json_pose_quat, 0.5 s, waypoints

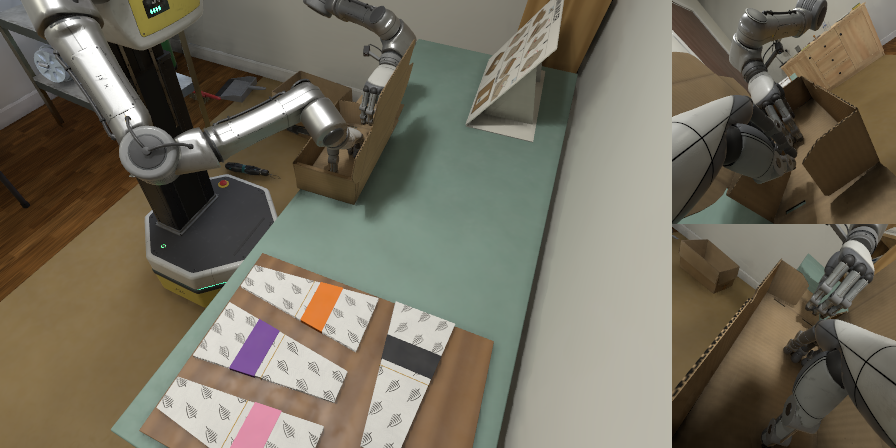R 609 -27 816, 2 1 -100, 4 100 1, 98, tips 10 -5 134, 25 112 134, 7 106 134, -11 109 131. L 609 134 856, 2 -38 -93, -6 92 -38, 0, tips 18 -47 134, 25 -58 135, 6 -55 135, -11 -54 131. Base. Camera 947 -753 1525, -28 58 -76, 90 44 0
{"right": {"position": [0.609, -0.027, 0.816], "rotation": [0.008, 0.021, 1.000, 0.004], "gripper": 0.098, "thumb": [0.010, -0.005, 0.134], "index": [0.025, 0.112, 0.134], "middle": [0.007, 0.106, 0.134], "ring": [-0.011, 0.109, 0.131]}, "left": {"position": [0.609, 0.134, 0.856], "rotation": [0.007, -0.030, 0.981, -0.191], "gripper": 0.000, "thumb": [0.018, -0.047, 0.134], "index": [0.025, -0.058, 0.135], "middle": [0.006, -0.055, 0.135], "ring": [-0.011, -0.054, 0.131]}, "base": [0.000, 0.000, 0.000]}

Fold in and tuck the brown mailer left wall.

{"right": {"position": [0.608, -0.029, 0.804], "rotation": [0.001, 0.021, 1.000, -0.002], "gripper": 0.095, "thumb": [0.010, -0.002, 0.135], "index": [0.025, 0.113, 0.135], "middle": [0.007, 0.107, 0.136], "ring": [-0.011, 0.110, 0.131]}, "left": {"position": [0.624, 0.124, 0.856], "thumb": [0.018, -0.050, 0.133], "index": [0.025, -0.056, 0.134], "middle": [0.006, -0.053, 0.135], "ring": [-0.011, -0.055, 0.131]}}
